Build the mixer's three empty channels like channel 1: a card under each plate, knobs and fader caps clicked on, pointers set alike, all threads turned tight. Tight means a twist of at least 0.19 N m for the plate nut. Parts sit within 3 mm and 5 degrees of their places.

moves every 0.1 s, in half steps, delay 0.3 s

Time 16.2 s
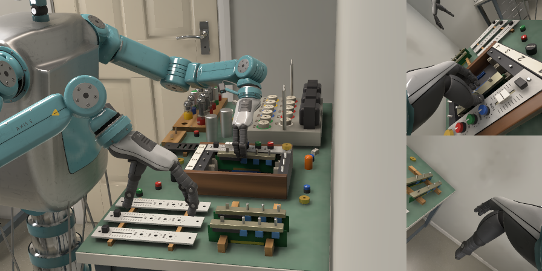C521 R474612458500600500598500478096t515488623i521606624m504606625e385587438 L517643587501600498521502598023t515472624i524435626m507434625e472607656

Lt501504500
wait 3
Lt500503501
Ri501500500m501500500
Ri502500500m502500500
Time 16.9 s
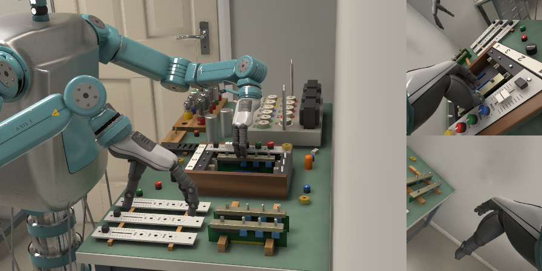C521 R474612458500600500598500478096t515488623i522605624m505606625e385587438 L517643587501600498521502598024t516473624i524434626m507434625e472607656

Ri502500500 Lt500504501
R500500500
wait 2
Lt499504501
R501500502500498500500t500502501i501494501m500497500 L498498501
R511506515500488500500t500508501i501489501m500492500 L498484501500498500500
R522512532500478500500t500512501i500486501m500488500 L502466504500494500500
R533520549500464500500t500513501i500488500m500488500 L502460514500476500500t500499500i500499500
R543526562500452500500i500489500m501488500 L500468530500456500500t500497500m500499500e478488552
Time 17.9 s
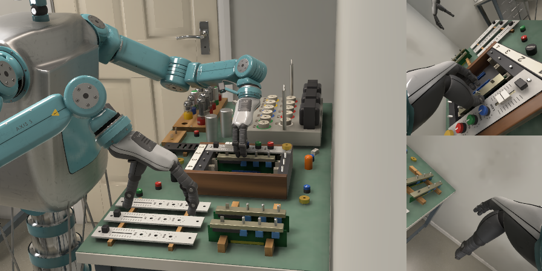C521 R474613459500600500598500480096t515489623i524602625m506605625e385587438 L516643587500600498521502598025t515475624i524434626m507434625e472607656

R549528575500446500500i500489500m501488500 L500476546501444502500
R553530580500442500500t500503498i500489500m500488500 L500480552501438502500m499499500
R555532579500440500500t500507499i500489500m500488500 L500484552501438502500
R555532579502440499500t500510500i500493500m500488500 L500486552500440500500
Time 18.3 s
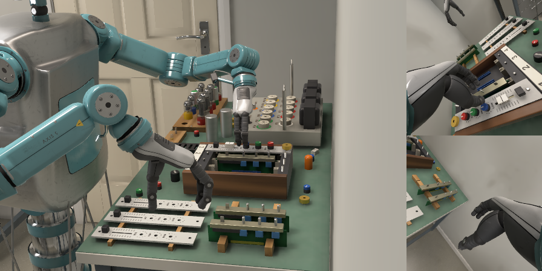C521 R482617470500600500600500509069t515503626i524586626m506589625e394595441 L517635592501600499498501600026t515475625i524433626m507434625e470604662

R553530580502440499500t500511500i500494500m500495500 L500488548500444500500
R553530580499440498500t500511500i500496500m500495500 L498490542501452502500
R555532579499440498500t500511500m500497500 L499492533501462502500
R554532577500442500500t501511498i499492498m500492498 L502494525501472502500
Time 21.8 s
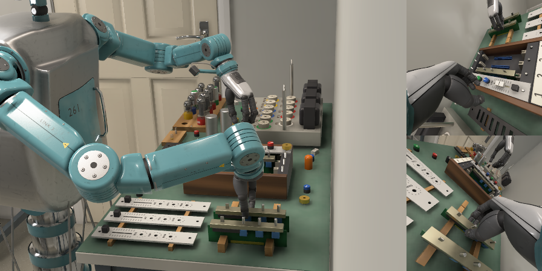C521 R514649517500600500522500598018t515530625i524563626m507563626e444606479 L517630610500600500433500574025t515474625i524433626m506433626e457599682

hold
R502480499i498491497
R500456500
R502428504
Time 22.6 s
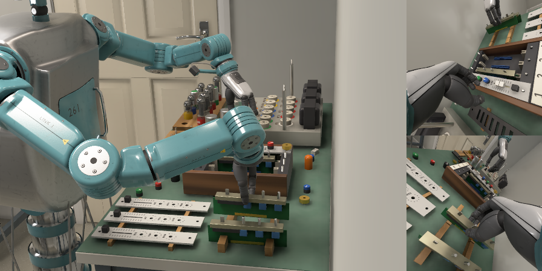C521 R515638517500600500522500598015t515533624i523562625m506562626e445603477 L517630610500600500433500574025t515474625i524433626m506433626e457599682

R499484602
R500496608502500504500
R500494608
R499494607502500504500
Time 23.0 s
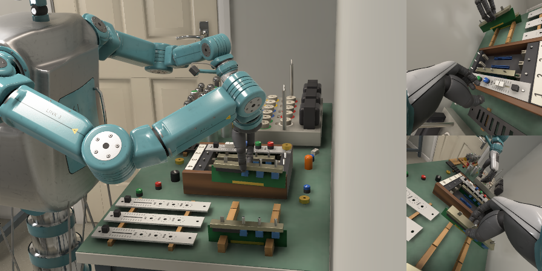C521 R514627533497600500522500598015t515533624i523562625m506562626e450599483 L517630610500600500433500574025t515474625i524433626m506433626e457599682

R499494607
R498496605501500502500e521474561
R499498600501500502500e520462552
R499514576501500502500e514468540
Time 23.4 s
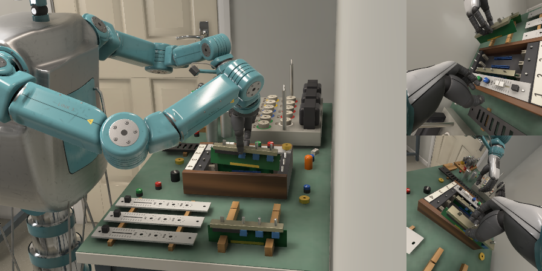C521 R514626556494600501522500598015t515533624i523562625m506562626e455598496 L517630610500600500433500574025t515474625i524433626m506433626e457599682

R499530550e506482526
R500538522e504496509
R500534506e502498499
R501522497e502500495
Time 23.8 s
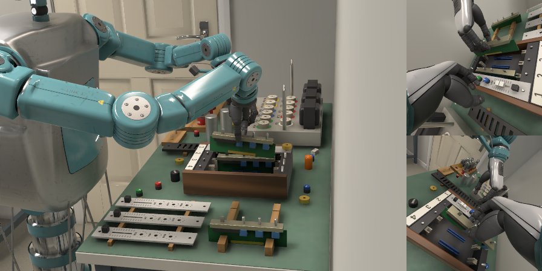C521 R514628575492600501522501598015t515533624i523562625m506562626e459591508 L517630610500600500433500574025t515474625i524433626m506433626e457599682

hold
R500500500
hold
hold
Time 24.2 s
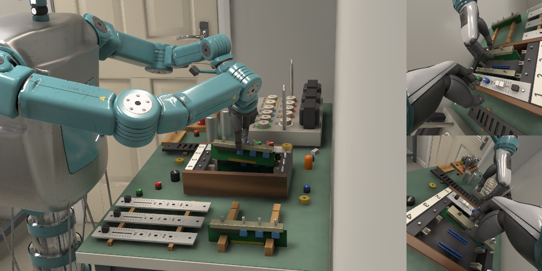C521 R514634576493600501522500598015t515533624i523562625m506562626e459590509 L517631610500600500433500574025t515474625i524433626m506433626e457599682

hold
R500502500497498499500
R498506501497496497500
R499510503e502494499
R500514500e501494497
R502514499e502496499
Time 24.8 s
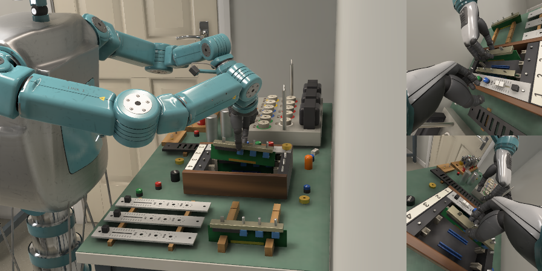C521 R515634576493600501521501598015t515533624i523562625m506562626e459590509 L517630610500600500433500574025t515474625i524433626m506433626e457599682

R500514500e502498499
R500512500e502498499
R502510499e501496502
R504506498e503494503
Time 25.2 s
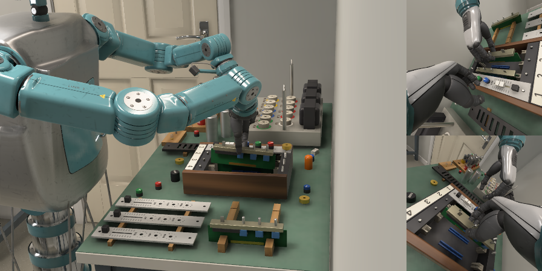C521 R514637576494600500520501598015t515533624i523562625m506562626e459590509 L517630610500600500433500574025t515474625i524433626m506433626e457599682

R508502499e504492505
R504504500498500496500e503494497
R500506500497500493500t501519494e499496487
R497506499498500490500e499496481
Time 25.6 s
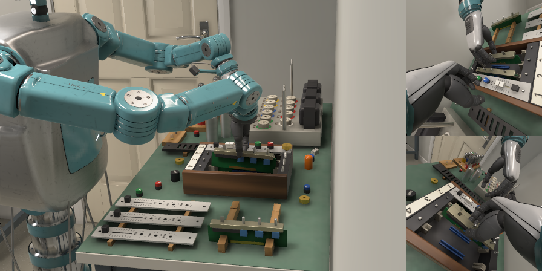C521 R515639576494600500520501598015t515533624i523562625m506562626e459589509 L517630610500600500433500574025t515474625i524433626m506433626e457599682

R496508500499500492500
R496510500500500494500e500498485
R496512502e500496489
R496512500499500498500
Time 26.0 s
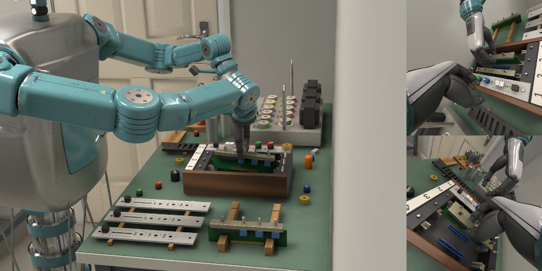C521 R515640576498600499520502598015t515533624i523562625m506562626e460588507 L517630610500600500433500574025t515474625i524433626m506433626e457599682

R497514499
R498514501
R498514501
R500514500
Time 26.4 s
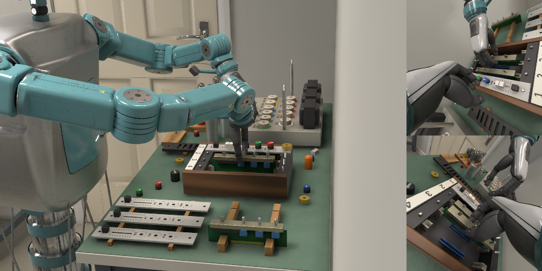C521 R514643576501600498520502598015t515533624i523562625m506562626e460587505 L517631610500600500433500574025t515474625i524433626m506433626e457599682

R500514500
hold
hold
R500500500
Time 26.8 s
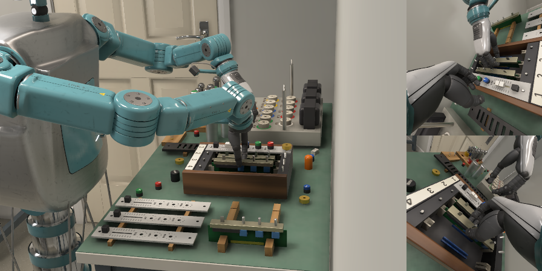C521 R514646576501600498520502598015t515533624i523562625m506562626e459589506 L517630610500600500433500574025t515474625i524433626m506433626e457599682

hold
Rt500514496i499493498m500492497
Rt500505499i500498499m500497499
Rt500499500i500501500m500501500
Rt500499500i500502500m500502500
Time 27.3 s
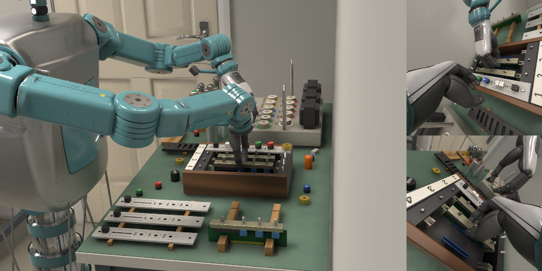C521 R514647576501600498520502598015t515532624i523562625m506562626e459590506 L517630610500600500433500574025t515474625i524433626m506433626e457599682

Rt500499500i500502500m500502500
Rt500498500i500502500m500503500
Rt500497500i500503500m500505500
Ri500502500m500505500
Rm500506500
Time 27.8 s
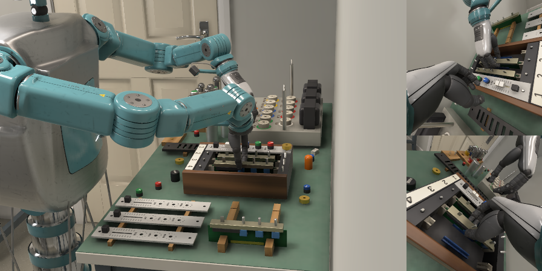C521 R514647576501600498520502598019t515530625i524565625m507563626e459590506 L517630610500600500433500574025t515474625i524433626m506433626e457599682

Ri500499500
Rm500506501
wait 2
R499482503t500496500i500504500m500510501
R498464496m500511501
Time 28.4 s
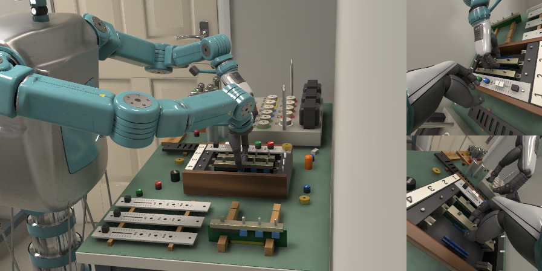C521 R514647576502600498520501598023t515527625i524566625m506566625e459590506 L517630610500600500433500574025t515474625i524433626m506433626e457599682

R498462464500500500500
R498472427m500501500
R499482403m500495500e487490417
R498490397501500502500e481492417
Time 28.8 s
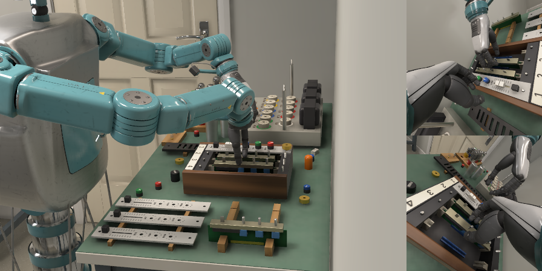C521 R514642575502600498520502598033t515524625i524569625m506575626e459588504 L517630610500600500433500574025t515474625i524433626m506433626e457599682

R497494395e474498422
R495494396501500502500e470500428
R495494396e468500433
R497496395m500499500e468498440
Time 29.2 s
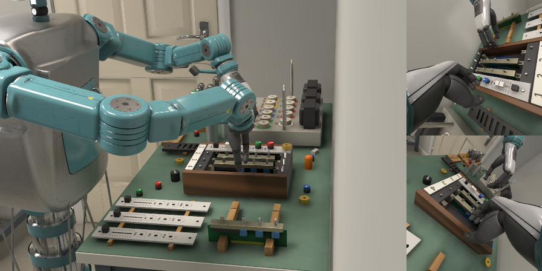C521 R513638555502600499521501598032t515524625i524570625m506572626e457586488 L517631610500600500433500574025t515474625i524433626m506433626e457599682

R497496395501502502500e469498446
R497496395e468496450
R496498398
R498500401
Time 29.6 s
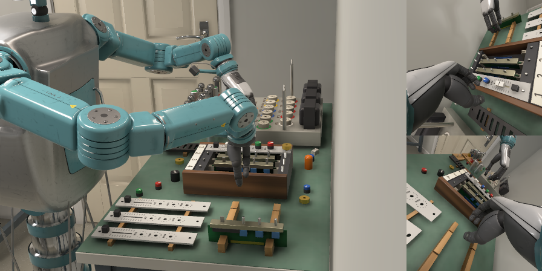C521 R512637532501600499521501598032t515524625i524570625m506571626e450586473 L517630610500600500433500574025t515474625i524433626m506433626e457599682

R497502415501500502500
R497506430
R499516455
R501522476
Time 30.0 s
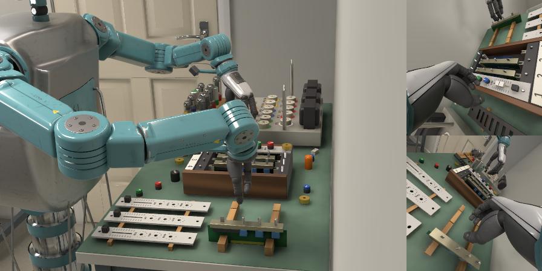C521 R511637511501600500522500598032t515524625i524570625m506570626e443586464 L517630610500600500433500574025t515474625i524433626m506433626e457599682

R501516493
hold
R500500500
hold
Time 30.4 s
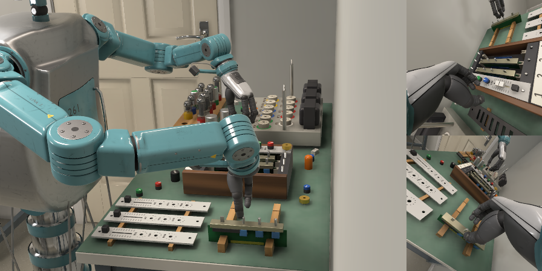C521 R511640502500600500522500598032t515524625i524570625m506570626e441587461 L517630610500600500433500574025t515474625i524433626m506433626e457599682

R500502500
R501512502
R501524502
R501530502
R500532500
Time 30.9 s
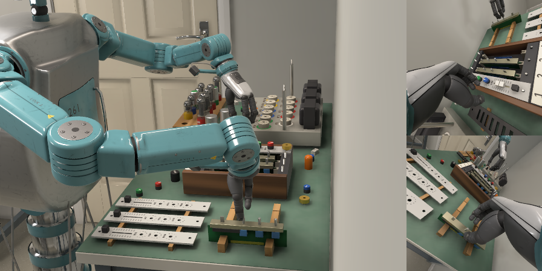C521 R511641502500600500522500598032t515524625i524570625m506570626e441587462 L517630610500600500433500574025t515474625i524433626m506433626e457599682

R500528500
R500522500
R500512500
hold
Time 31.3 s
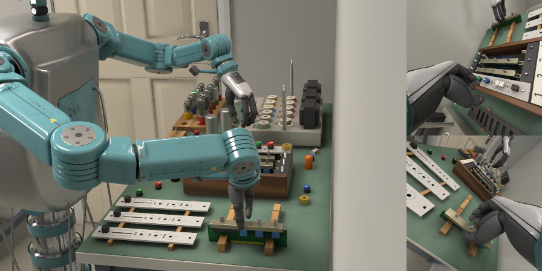C521 R511647502500600500522500598032t515524625i524570625m506570626e441590463 L517630610500600500433500574025t515474625i524433626m506433626e457599682

hold
Rt500504500i500497500m500496500
Rt500506500i500495500m500494500
Rt500506500m500494500
Rt500506500i500495500m500494500
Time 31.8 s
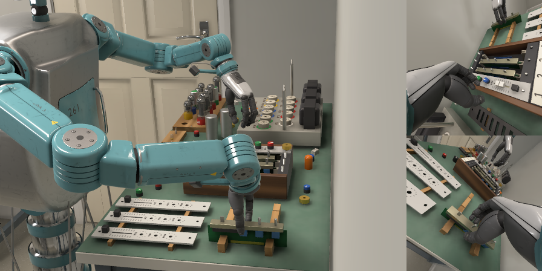C521 R511649502500600500522500598031t515524625i524570625m506570626e441592464 L517630610500600500433500574025t515474625i524433626m506433626e457599682

Rt500505500i500495500m500494500
Rt500506500i500495500m500497500
Rt500502499i500499500m500498499
Rt501510497i499497499m500495497
